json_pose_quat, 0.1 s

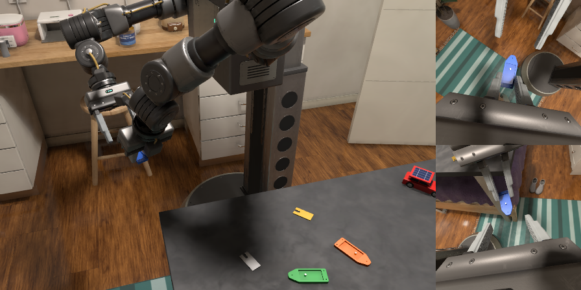R 442 200 68, -15 69 -71, 98 21 0, 70. L 423 286 55, 13 -49 -86, -97 -26 0, 27. Camera 519 1011 596, -31 -75 -59, -92 38 0
{"right": {"position": [0.442, 0.200, 0.068], "rotation": [0.296, -0.581, -0.720, -0.238], "gripper": 0.070}, "left": {"position": [0.423, 0.286, 0.055], "rotation": [0.158, 0.765, -0.589, 0.208], "gripper": 0.027}}

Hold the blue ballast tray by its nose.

{"right": {"position": [0.441, 0.207, 0.061], "rotation": [0.296, -0.581, -0.719, -0.241], "gripper": 0.066}, "left": {"position": [0.424, 0.275, 0.055], "rotation": [0.162, 0.752, -0.606, 0.205], "gripper": 0.023}}
